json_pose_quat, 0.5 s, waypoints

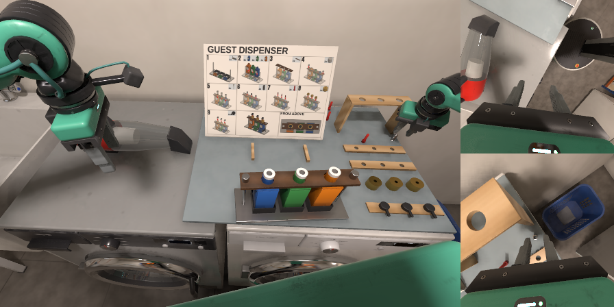R 534 -691 68, 27 -22 -94, -62 -78 1, 26. L 443 158 251, 0 0 -100, -100 -3 0, 54. Base. Camera 131 -17 569, 64 -13 -76, -20 -98 0
{"right": {"position": [0.534, -0.691, 0.068], "rotation": [0.063, 0.929, -0.324, 0.166], "gripper": 0.026}, "left": {"position": [0.443, 0.158, 0.251], "rotation": [0.001, -0.716, 0.698, 0.002], "gripper": 0.054}, "base": [0.000, 0.000, 0.000]}

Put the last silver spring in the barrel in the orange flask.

{"right": {"position": [0.541, -0.688, 0.040], "rotation": [0.062, 0.929, -0.324, 0.170]}}
